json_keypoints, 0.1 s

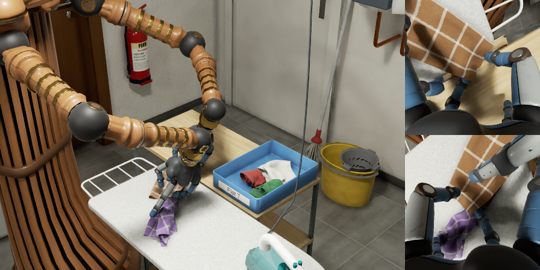R 566 -105 908, -41 9 -91, 90 -9 -42, 43, tips 0 -48 178, 146 0 157, 0 14 179, -146 0 157. L 539 87 903, -42 0 -91, -90 12 42, 45, tips 0 50 179, 139 0 161, 0 -15 179, -140 0 160. Base. Camera 1269 -1575 2124, -32 80 -52, 93 36 -2
{"right": {"points": [615.5, -116.1, 1016.9, 537.9, -102.3, 921.1, 594.7, -107.8, 894.9], "thumb": [0.0, -48.1, 178.5], "index": [146.3, -0.1, 157.3], "middle": [-0.2, 14.2, 178.5], "ring": [-145.7, 0.0, 157.4]}, "left": {"points": [589.7, 87.2, 1011.7, 510.1, 91.0, 916.3, 568.4, 83.1, 889.3], "thumb": [0.0, 49.6, 178.6], "index": [138.7, -0.2, 161.2], "middle": [0.1, -14.7, 178.5], "ring": [-140.2, 0.1, 160.4]}, "base": [0.0, 0.0, 0.000]}

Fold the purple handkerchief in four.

{"right": {"points": [617.6, -115.9, 1016.1, 538.9, -102.0, 920.8, 597.7, -107.6, 893.7], "thumb": [0.0, -50.0, 179.2], "index": [146.2, -0.1, 157.5], "middle": [-0.4, 14.4, 179.0], "ring": [-146.0, 0.0, 157.1]}, "left": {"points": [592.6, 87.8, 1012.0, 513.0, 91.6, 916.6, 571.4, 83.7, 889.6], "thumb": [0.0, 49.2, 178.6], "index": [140.0, -0.2, 160.1], "middle": [0.0, -15.0, 178.6], "ring": [-141.1, -0.5, 159.5]}}
